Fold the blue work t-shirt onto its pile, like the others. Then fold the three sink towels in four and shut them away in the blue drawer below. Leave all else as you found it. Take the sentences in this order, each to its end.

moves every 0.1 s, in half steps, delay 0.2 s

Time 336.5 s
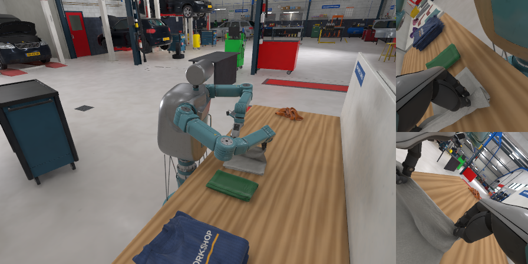C527 R598680539507598520536479591000t517538624i522551626m508552625e530636467 L557679557511595528535470589000t514466625i521450625m503452625e584618632

R487510460506500497500 L485512462509500497500
R482516453507498496500 L482516453511500495500
R481520452510498496500e459514475 L482520450511500495500
R481522452510500496500 L482524453511500495500
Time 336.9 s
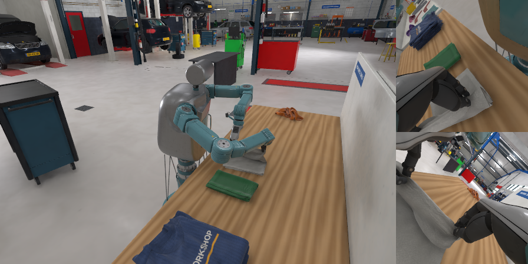C527 R596682532509597523536475590000t517538624i522551626m508552625e524639463 L554682550513593533534464587000t514466625i521450625m503452625e582618621

R482526456509500497500 L484526457511502495500
R484530460507500499500 L485530462511502495500e477532442
R487534463506500497500 L487534463510500496500e474548447
R488538464506500497500 L488538464510500496500e471552453
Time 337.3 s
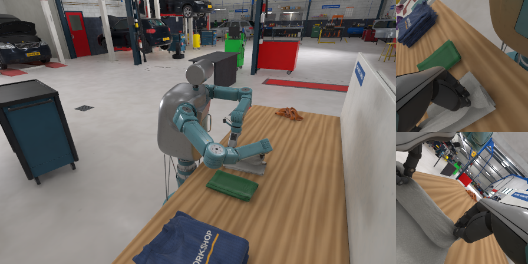C527 R592687523511595530535468588000t517538624i522551626m508552625e516642459 L551687541516590541533456583000t514466625i521451625m503452625e577622606

R488540470506500497500 L488538470509500494500e470548457
R489540474504500499500 L489540474507500496500e472546466
R493532481504500499500 L493532481506500497500e475538474
R496524487 L495524489504500499500e482530484
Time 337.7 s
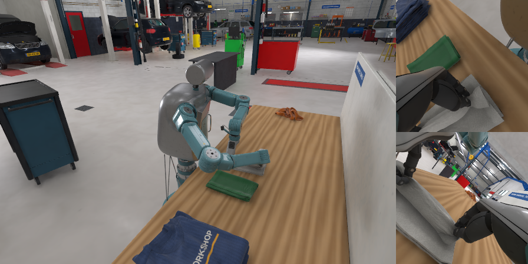C527 R589695517513593534534464587000t517538624i522551626m508552625e511647458 L548695534518586547532449580000t514467625i521451625m503452625e571632597

R497512494 L497512494
L499504499501500499500
hold
hold
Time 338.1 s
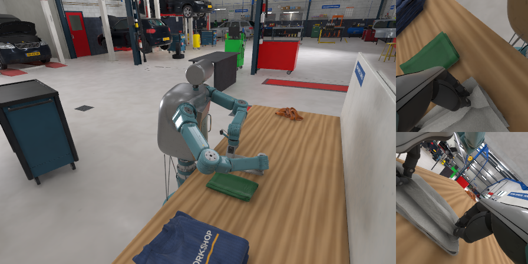C527 R589698515514593535534463586000t517538624i522551626m508552625e510648458 L548698533519585549531447579000t514467625i521451625m503452624e569636595

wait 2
Rt503533484i496477488m497489494 Lt506461482i497523488m502509495
Rt500515494i498493496m497500498 Lt503479492i499506497m501496499
Rt499493500i499514501m497513500 Lt501502498i500486500m500483501
Rt499485501i499519501m498517500 Lt501511499i500479500m499479501
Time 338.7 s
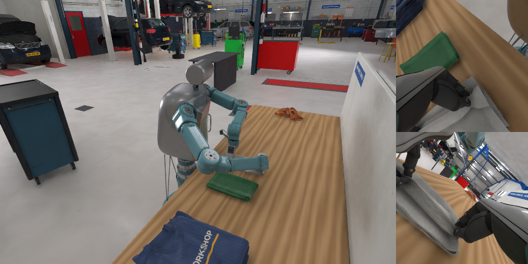C527 R589698515513593535534463586000t517538624i522551626m507552625e510648458 L548698533519585549531447579001t514466625i521450625m505451625e569636595

Rt499482501i499522500m498518500 Lt501514499i500479499m500480500
Rt499483500i500513498m499511500 Lt501513500i500485499m500488500
Rt499488499i500504498m499504500 Lt500505500i500495500m500496500
Rt500494499i500498499m500499500 Lt500500501i500501500m500501500
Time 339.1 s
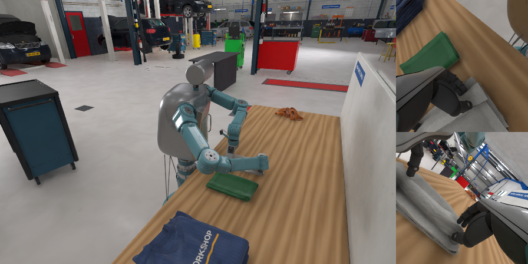C527 R589698515513593534534463586035t515522624i521573626m504572625e510648458 L548698533519585549531447579034t515477624i521428625m504428625e569636595

Rt500502500
Rt501511500i500498500 Lm500501500
Rt502523496i500491498m500496498 Lt500499500
Rt503531491i500485495m500492497
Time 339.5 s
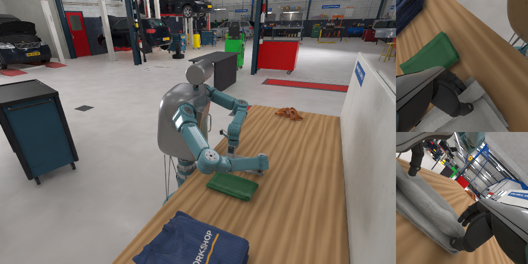C527 R589698515513593534534463586036t515520624i521571625m504571625e510648458 L548698533519585549531447579034t515478625i521429625m504429625e569636595

Rt502524492i500486496
Rt501508498i500494499m500495500
Rt500500501i500498501m500499501
Rt500499501i500499501
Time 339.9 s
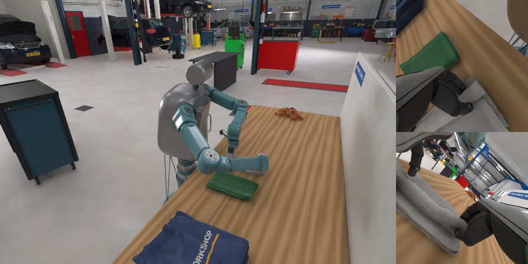C527 R589698515513593535534463586012t516537622i521563624m504565624e510648458 L548698533519585549531447579033t515477625i521429625m504429625e569636595

Rt499499501m500499500
Rt499498501i500499500m500499500
R499496496t499497501i500501500m500500501 L499496496496500501500t500506500i500495500m500495500
R495488489496500501500t499491502i500506501m500506501 L496486490490500504500t500508500i500493500m500493500e504506510
R493476487487500504500t499483502i500512501m500512501 L496476493484500507500e512510521
R494468494481500507500t500482502i500513501m500513501 L499470499477500508500
R499466501477500508500t500487500 L504468504473500509500
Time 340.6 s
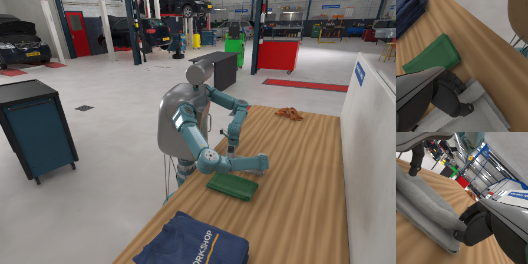C527 R588696513513594532535465587021t515531623i521567625m504567625e510645457 L547696531518587545532451581043t515482625i521424625m504424625e570637597

R501468504476500509500m500504500 L507470507472500511500
R500474506476500509500 L506478509472500511500
R498484507479500510500t500499500 L507486510473500512500
R498492510479500510500 L510492513473500512500
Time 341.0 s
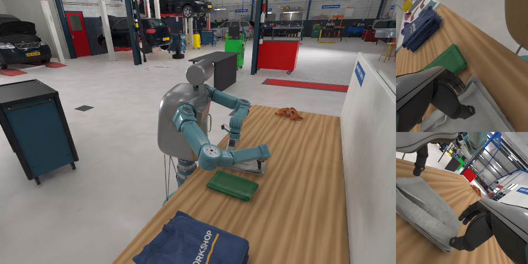C527 R588690513507598516536482592047t515516624i521578626m504578625e514638456 L548690531511596527535471589048t515485625i521422625m504422625e575639609

R500496514477500508500e531474512 L511496514472500511500
R501498521477498508500 L514500517472500511500
R499500528476498509500 L517502520472500511500
R501504533476500509500 L518506522470500512500
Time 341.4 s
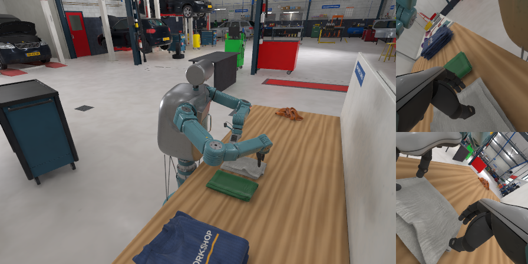C527 R587688515501600500537500593048t515515624i521578626m504578625e520633458 L549689533503600507537493593048t515485625i521422625m504422625e578645622

R501504533477500508500 L518508522470500512500e486546572
R501508530480500508500 L515510519474500511500e482544562
R498514524480500508500 L512512513476500509500
R498522518484500507500 L508518509480500508500
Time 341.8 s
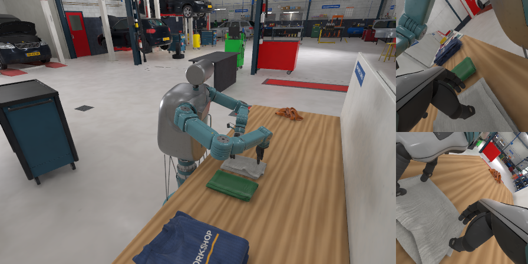C527 R587689521494598483536518592048t515515624i521578626m504578625e528631464 L553690537494599485536516592048t515485625i521422625m504422625e575654637

R498528513489500505500 L506528506484500507500
R498524507491500503500 L503526503490500504500
R499512501496500501500 L504514501
hold
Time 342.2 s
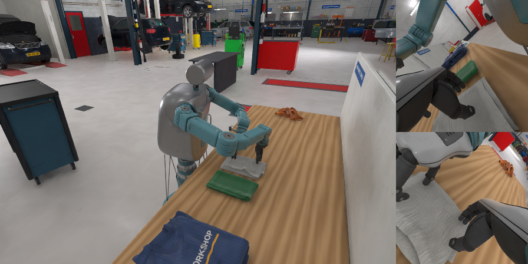C527 R586694524489596472535530589048t515515624i521578626m504578625e533631468 L554694538489595472535530589048t515485625i521422625m504422625e572660644

hold
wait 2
L497500500
hold
L497500500
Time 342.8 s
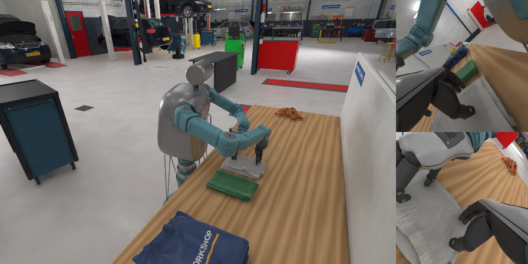C527 R586694524489595471535531589048t515515624i521578626m504578625e533631469 L555695538489595471535531589048t515485625i521422625m504422625e572660644

hold
hold
hold
R500498497504500499500t500495500i500506500m500506500 L501480504504494499500
R497492494506500497500t500489500i500511500m500511500 L506460509509486497500
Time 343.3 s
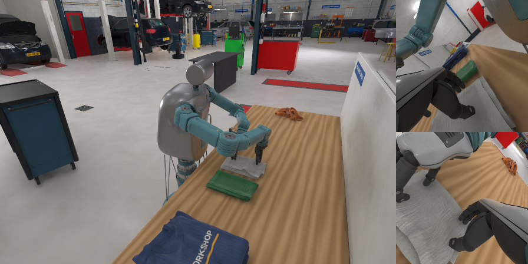C527 R586694524489595471535531589048t515515624i521578626m504578625e533631469 L554695538489595471535531589048t515485625i521422625m504422625e572660644

R495488489510500496500t500490500 L508444514513478496500
R495484486514500495500 L510440521517472497500
R495484483514500495500 L514446526514466500500
R496486482514500495500 L518456530511464503500
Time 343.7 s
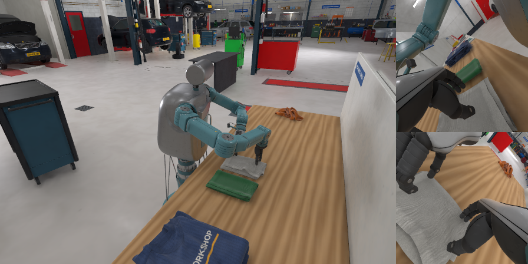C527 R586692522492597478535523591068t515505624i521588626m504589625e529632465 L556684542495598479522522595048t515485625i521422625m504422625e575654645

R495490483514500495500 L521464533510462504500
R493494481514500495500 L521466533511462506500
R493496481516500493500 L522468534511464506500
R492500480516500496500 L525470537510464504500
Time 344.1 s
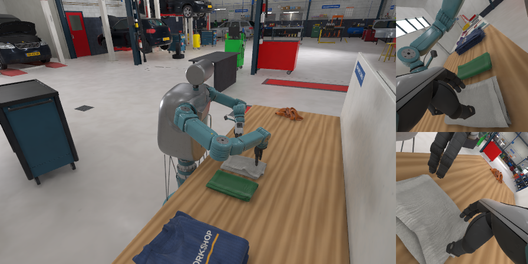C527 R585690519496599489536512592069t515505624i521589626m504589625e523633460 L560676549497599485494515599048t515485625i521422625m504422625e576651648

R492500480514500495500 L528472540510464504500
R490502479514500495500 L529474542510464504500
R492502477516500493500e466504482 L530476543510464504500
R492502477514500495500e469502485 L533478546510464504500
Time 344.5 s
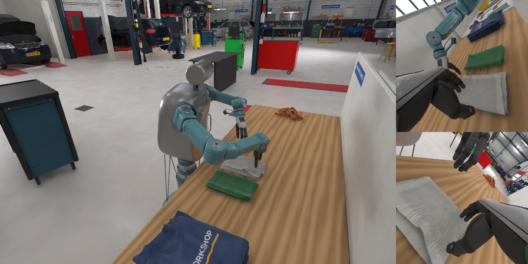C527 R583690515500600500536500593069t515505624i521589626m504589625e516635456 L566670557496600491468507594048t515485625i521422625m504422625e577646652

R490502479514500495500e471504487 L535480547511464506500
R490502479516500496500 L537482550513464504500
R492502477516500496500 L539486552511464503500
R492504480514500495500 L541486554510464504500
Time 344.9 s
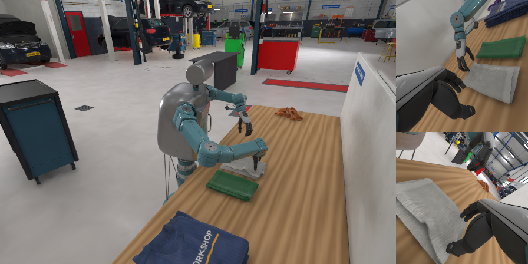C527 R581690510504599511536488593069t515505624i521589626m504589625e509636453 L573666567494600498444499583048t515485625i521422625m504422625e578642656

R492504480514500495500 L544490557510462504500
R492506483514500495500 L544492557510464504500e497476531
R493516484514502495500 L543494556510466504500
R493526487511500495500 L540496553510470504500
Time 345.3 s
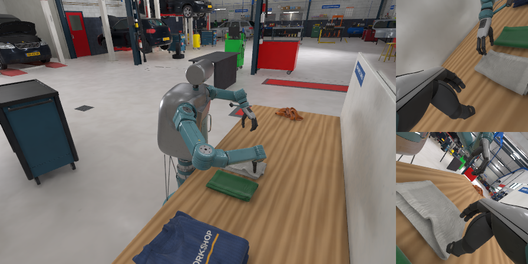C527 R580691507508597522535477591069t515505624i521589626m504589625e504638451 L582663580491600502424492564048t515485625i521422625m504422625e577638663

R494528491507500496500 L532498542507476502500
R497524494506500497500 L524498530506484500500
R499514496 L512500516503492500500
L504500504
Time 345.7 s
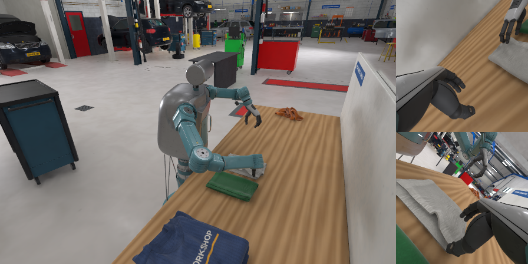C527 R579696505511595528535470589069t515505624i521589626m504589625e501642452 L589663589488599506414487549048t515485625i521422625m504422625e576635668

hold
hold
R501506501
R504512501
R507518502
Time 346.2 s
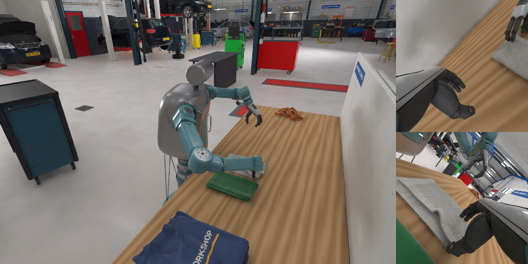C527 R579697505511595528535469589069t515505624i521589626m504589625e501642452 L589663589488599506413487548048t515485625i521422625m504422625e576635668

R508518503
R513512507
R515506513
R517502517
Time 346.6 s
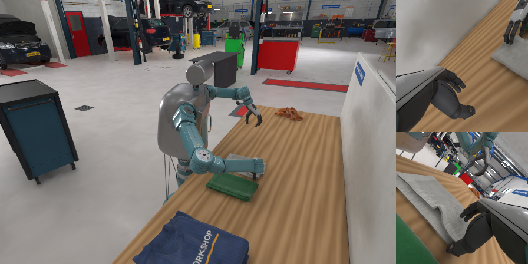C527 R581700505511595528535469589069t515505624i521589626m504589625e503644453 L589663589488599506413487548048t515485625i521422625m504422625e576635668

R518500516
R518498516
R518498516
R518498516e520498509
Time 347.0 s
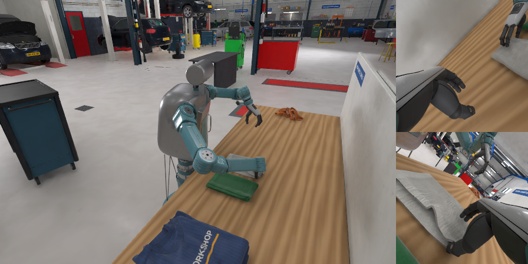C527 R584700509511595528535469589069t515505624i521589626m504589625e507645455 L589663589488599506413487548048t515485625i521422625m504422625e576635668

R517498514e518496507
R515496513
R512498513
R513498510
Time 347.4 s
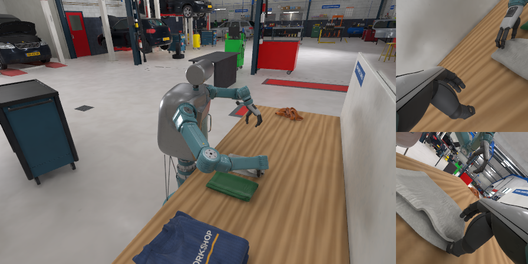C527 R588700512511595528535469589069t515504624i521589626m504589625e511645457 L589663589488599506413487548048t515485625i521422625m504422625e576635668

R510500507
R504500504
hold
hold
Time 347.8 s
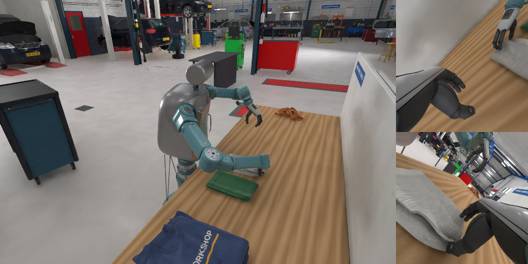C527 R590700514511595528535469589069t515504624i521589626m504589625e513646458 L589663589488599506413487548048t515485625i521422625m504422625e576635668

R494500494
R488500487
R482500478
R476498473
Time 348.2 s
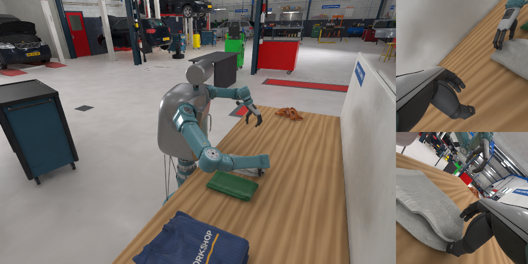C527 R589700512511595528535470589069t515504624i521589626m504589625e511645457 L589663589488599506413487548048t515485625i521422625m504422625e576635668

R472496471
R472492471
R479488478499502501500
R488484487497506503500
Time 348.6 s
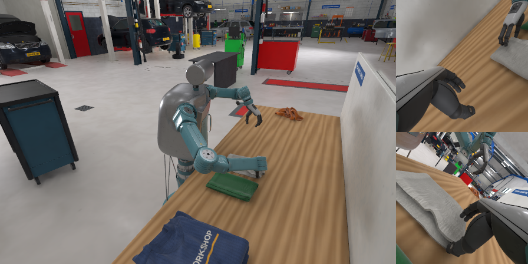C527 R583699507512595528535469589069t515504624i521589626m504589625e506644454 L589663589488599506413487548048t515485625i521422625m504422625e576635668

R493478493493508504500
R493472496491510506500
R494470497493510504500
R496470499494508503500
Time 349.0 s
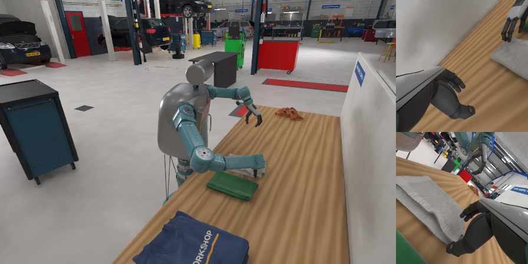C527 R581694504510597524540474588069t515504624i521589626m504589625e502640452 L589663589488599506413487548048t515485625i521422625m504422625e576635668

R499474499494506503500
R500480500496504501500e501480496
R500490500
hold
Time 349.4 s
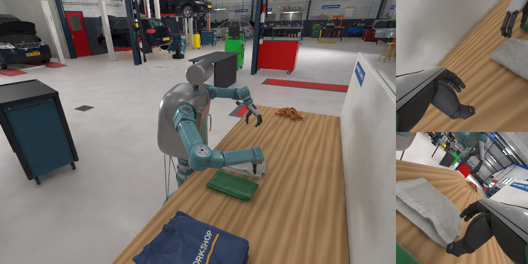C527 R580689504510598519545479587069t515504624i521589626m504589625e501636450 L589663589488599506413487548048t515485625i521422625m504422625e576635668

hold
hold
R500486503497506503500t500507500i500495500m500494500 L500498500500498500500t500498500
R498472507496514504500t500512500i500490500m500489500 L501498499501496501500t500489499i500505500m500503500
R497458511491522506500t500513500i500489500m500488500 L501496499501496501500t500496500i500502500m500502500
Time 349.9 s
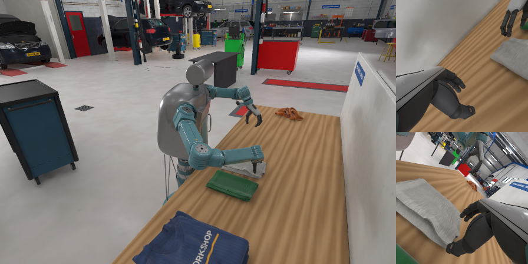C527 R580688504509598518547480586068t515505624i521588626m504588625e501635450 L589663589488599506413487548048t515485625i521422625m504422625e576635668

R494448514490528507500t500505500i500494500m500494500 L501496499500494500500t500493499i500505500m500503500
R495446515489532508500t501509499i500495499m500497499 L503496500500494500500t500502500i500501500
R495452518490534510500t500499500i500498500m500498500 L501496499501494501500
R497460517493534510500t500503500i500496500m500497500 L503496497501492501500
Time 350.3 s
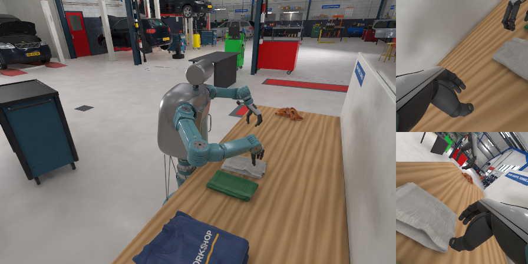C527 R579678507507599509563488577046t515517624i521578625m504578625e500628448 L590662589487599506411486544037t515477624i521426625m504425625e576634667

R497466517494534508500t500511498i500491499m500495499 L501496499500492500500t500502500
R495470518497534508500t500501500i500498500m500498500 L501496499500494500500
R497470520497534508500t500508499i500494499m500497500 L501494499500494500500
R498472518498534510500t500495501i500504501m500501501 L503496497501494501500
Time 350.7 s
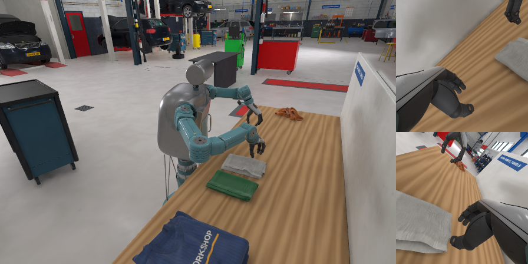C527 R578670510503600503581496559033t515524623i521571625m504573624e502625449 L590661589486599506409485540040t515480624i521426625m504425625e577634665

R500474520500534508500 L504496499501494501500e504484499
R498476521498534507500 L503496500500492503500e504478501
R497478523497534508500i500501500e535480513 L501496499500492500500
R498478521497534508500 L501496499500494500500
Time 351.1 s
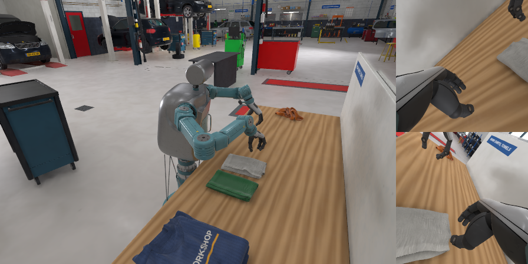C527 R578664514497600502593502537039t515520624i521574626m504574625e507622450 L591660588485599506408484535040t515481624i521426625m504425625e578631664

R500480523497534508500 L501496499501494501500
R498484524498534510500 L501494499501494501500e504484496
R500486525500534508500 L503496497500494500500e503478500
R500486525498534507500 L504496499499492501500e501480501
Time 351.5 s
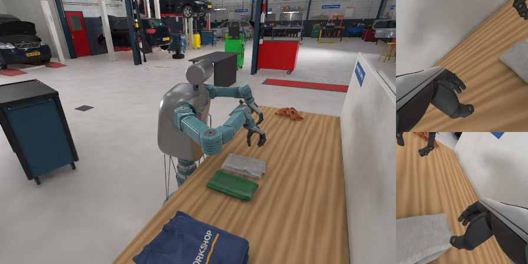C527 R577660519491600502599509513039t515520624i521574626m504574625e516618454 L591659588484599506406483530040t515481624i521426625m504425625e579629663

R500490525497534508500 L503496500499492501500e501484499
R500494523497532508500 L503496500501494501500
R500496523498528507500 L501496499501496501500
R500496517500520506500 L500496497500496500500
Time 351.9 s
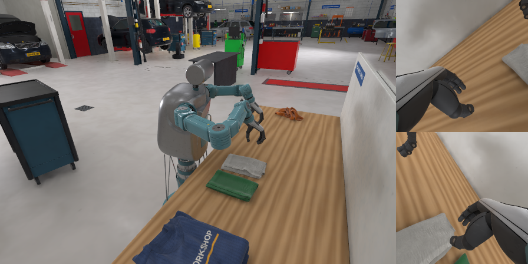C527 R577658524486599503598515488039t515520624i521574626m504574625e525615460 L592658588483598505405483526040t515481624i521426625m504425625e579626663

R500498514499514504500 Le501488501
R500500508500508503500 L500500500500498500500
hold
R500500500500500500500 L500500500
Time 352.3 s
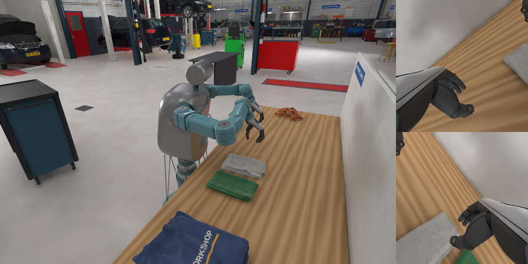C527 R577658527483598504596518477039t515520624i521574626m504574625e530614464 L592658588483598504404482523040t515481624i521426625m504425625e580624663

hold
hold
B500502500
B500505499
B501511498
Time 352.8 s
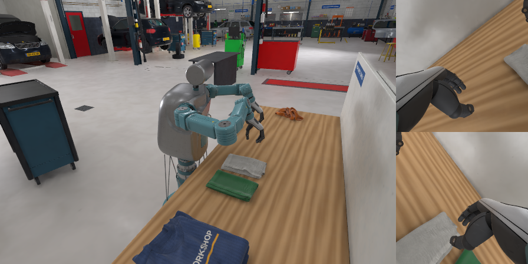C527 R577658527483598504596518477039t515520624i521574626m504574625e530614465 L592658588483598504404482523040t515481624i521426625m504425625e580624663

B503517497
R501500501 B504523497
B504528496
B505533495
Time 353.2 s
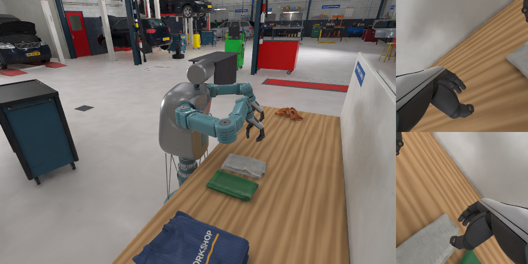C527 R579658533483598505595518476039t515520624i521574626m504574625e532614471 L594658593483598504405482524040t515481624i521426625m504425625e583624669

B506538494
B506542493
B507547493
B508551492
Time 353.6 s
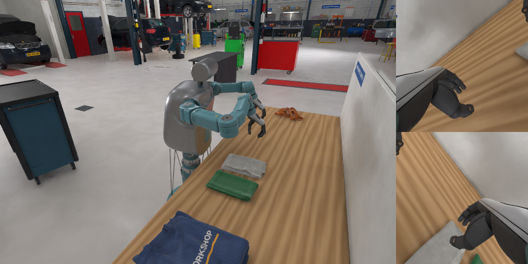C527 R585658547483598505595518474039t515520624i521574626m504574625e536614485 L601658607483598505405482526040t515481624i521426625m504425625e591624682

B508555491
B509558491
B510561491
B510564490
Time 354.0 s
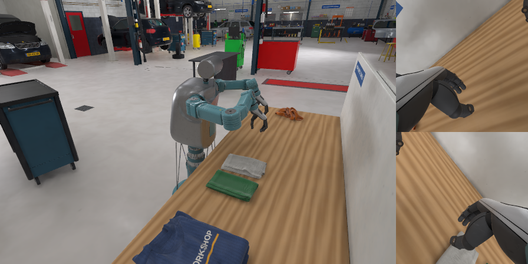C527 R593658567483598505594518472039t515520624i521574626m504574625e543614506 L611658626483598505406482528040t515481624i521426625m504425625e603624702

B510566490
B510568490
B511569489
B511570489
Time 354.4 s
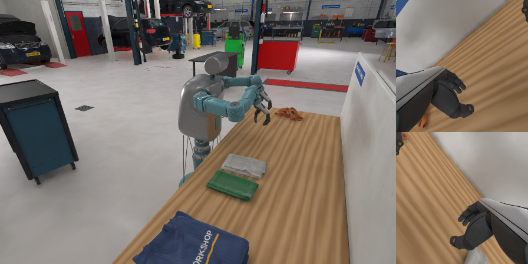C527 R604658590483598506593517469039t515520624i521574626m504574625e553614532 L624658650483598506407482531040t515481624i521426625m504425625e618624725

B511571489
B511571489
B511570489
B511569489
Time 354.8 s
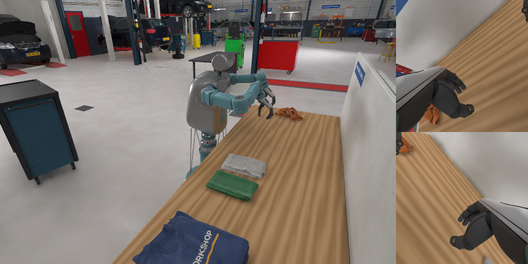C527 R617658616484598506592517466039t515520624i521574626m504574625e563614559 L639658674483598506408482534040t515481624i521426625m504425625e636624750

B511568489
B510566490
B509563490
B509561491
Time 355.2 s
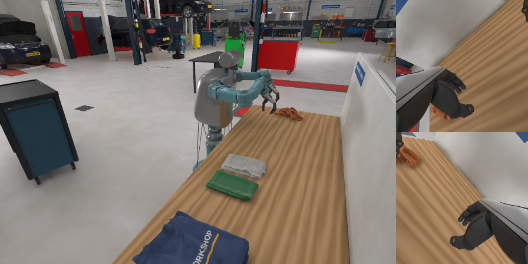C527 R630658640484598507591518462039t515520624i521574626m504574625e575614585 L654658697484598507409482537040t515481624i521426625m504425625e653624773

B509558491
B509554491
B508550492
B507547493
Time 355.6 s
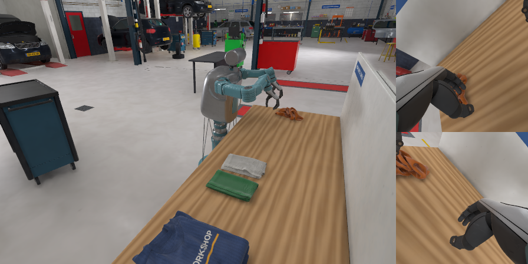C527 R642658660484598507590518460039t515520624i521574626m504574625e585614606 L668658717484598507410482540040t515481624i521426625m504425625e669624792

B506542494
B505537494
B505532495
B504527496
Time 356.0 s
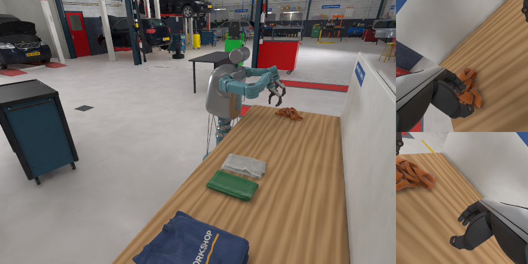C527 R651658674484598507589518458039t515520624i521574626m504574625e593614622 L678658731484598507411482542040t515481624i521426625m504425625e681624806

B503522497
B503516497
B502511498
hold
